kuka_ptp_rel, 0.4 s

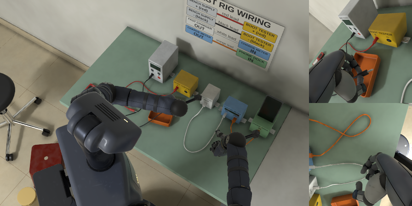R joints 65 9 -90 69 -96 61 -32, 526 116 149, -3 86 -51, -7 -51 -86, 11, tips 18 29 106, 17 66 107, 6 43 74, -10 41 66, -21 39 60. L joints 14 39 -37 104 8 -112 126, 421 349 88, 5 0 -100, 7 -100 1, 0, tips 17 -36 105, 19 -55 108, 6 -46 63, -10 -42 56, -22 -42 51. Torso joints 869. Base. Camera 72 -418 1569, 17 48 -86, 93 -38 -3

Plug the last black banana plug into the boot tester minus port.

R: PTP_REL {A1 0.01, A2 0.08, A3 -0.03, A4 0.21, A5 -0.08, A6 -0.03, A7 0.15}
R: GRIP(11.0)
L: PTP_REL {A1 2.95, A2 -2.52, A3 3.07, A4 -10.32, A5 0.81, A6 1.58, A7 1.26}
